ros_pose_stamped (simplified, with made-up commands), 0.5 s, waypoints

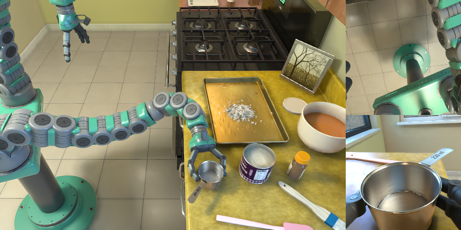R 775 -650 35, -14 -96 -26, -99 15 0, 74, tips 0 -48 145, 12 44 146, -12 43 146. L 429 -82 267, 0 0 -100, -49 -87 0, 126, tips 0 75 145, 12 -74 147, -12 -74 147. Camera 504 -1096 785, 22 70 -68, 95 -31 0
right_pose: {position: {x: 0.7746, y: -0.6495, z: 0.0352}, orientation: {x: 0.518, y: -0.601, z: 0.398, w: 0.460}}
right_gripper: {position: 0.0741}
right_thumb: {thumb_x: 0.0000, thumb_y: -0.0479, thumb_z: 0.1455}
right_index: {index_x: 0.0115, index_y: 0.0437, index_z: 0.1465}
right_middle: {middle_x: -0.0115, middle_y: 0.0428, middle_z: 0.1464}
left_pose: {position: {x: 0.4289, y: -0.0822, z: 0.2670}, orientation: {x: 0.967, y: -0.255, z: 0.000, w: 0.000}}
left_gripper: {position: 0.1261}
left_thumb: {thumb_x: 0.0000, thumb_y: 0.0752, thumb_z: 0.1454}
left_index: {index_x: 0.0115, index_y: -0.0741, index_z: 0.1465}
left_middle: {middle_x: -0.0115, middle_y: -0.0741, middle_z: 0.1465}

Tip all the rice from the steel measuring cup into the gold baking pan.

right_pose: {position: {x: 0.7748, y: -0.6487, z: 0.0334}, orientation: {x: 0.518, y: -0.602, z: 0.398, w: 0.460}}
right_gripper: {position: 0.0613}
right_thumb: {thumb_x: 0.0000, thumb_y: -0.0490, thumb_z: 0.1455}
right_index: {index_x: 0.0115, index_y: 0.0448, index_z: 0.1465}
right_middle: {middle_x: -0.0115, middle_y: 0.0439, middle_z: 0.1465}
left_pose: {position: {x: 0.4288, y: -0.0823, z: 0.2669}, orientation: {x: 0.967, y: -0.254, z: 0.000, w: 0.000}}
